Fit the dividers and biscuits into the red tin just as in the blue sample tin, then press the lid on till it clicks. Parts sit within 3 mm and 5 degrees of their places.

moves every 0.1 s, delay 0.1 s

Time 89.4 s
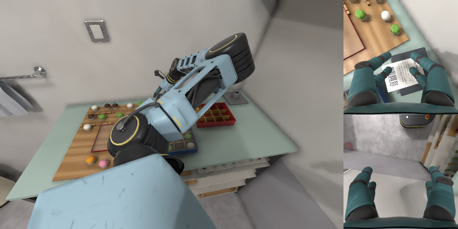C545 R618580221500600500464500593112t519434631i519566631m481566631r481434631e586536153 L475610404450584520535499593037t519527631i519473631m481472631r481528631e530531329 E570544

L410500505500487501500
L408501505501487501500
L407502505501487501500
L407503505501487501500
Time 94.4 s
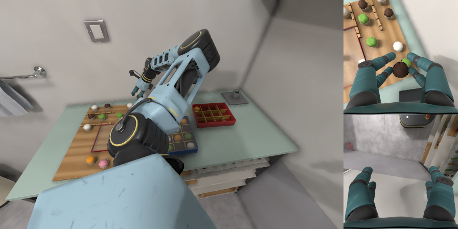C545 R618580221500600500464500593112t519434631i519566631m481566631r481434631e586536153 L449610406447583515525499597021t519520629i519482629m481475631r481525631e518531341 E570544

L589499494499515499500
L589500494499515499500
L589501495499515499500
L589502494499514500500
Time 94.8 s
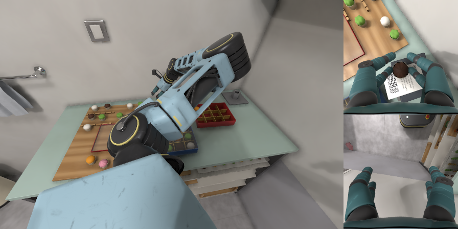C545 R618580221500600500464500593112t519434631i519566631m481566631r481434631e586536153 L479609405450583523541499591021t519520629i519482629m481475631r481525631e532531328 E570544

L589503495499515500500
L587505494499514500500
L585508495499514499500
L584511495499514499500e512518486
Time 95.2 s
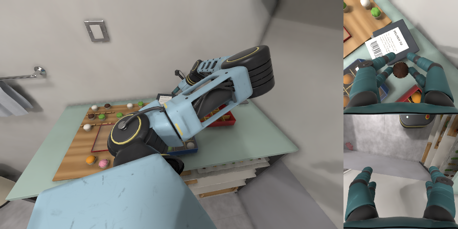C545 R618580221500600500464500593112t519434631i519566631m481566631r481434631e586536153 L508610404454583531556500583021t519520629i519482629m481475631r481525631e540534317 E570544

L584514495500514499500e510521490
L579516495500513499500e507522495
L570517495500512499500
L550518496500509499500
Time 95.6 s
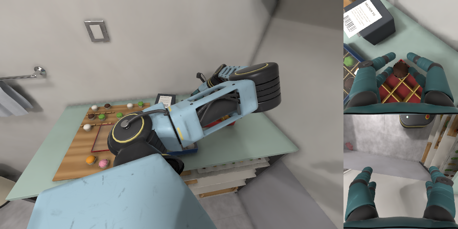C545 R618580221500600500464500593112t519434631i519566631m481566631r481434631e586536153 L536614404459583537568500574021t519520629i519482629m481475631r481525631e544541313 E570544

L531517498500506499500
L514513499
L505509499
hold
